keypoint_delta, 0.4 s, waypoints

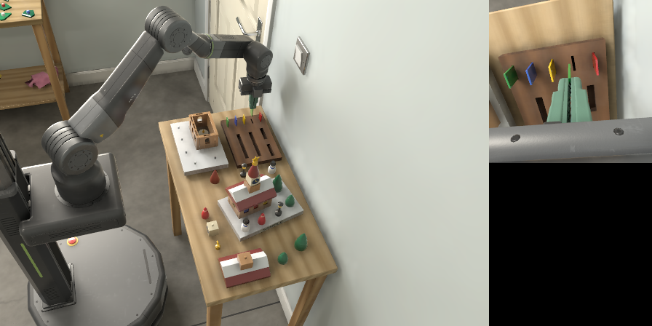R 117 1169 1247, 0 100 0, 98 0 22, 2. Base. Camera 1273, 6 77 64, 100 -7 0

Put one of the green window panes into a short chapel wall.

R433447487498501513504501482 B500500500
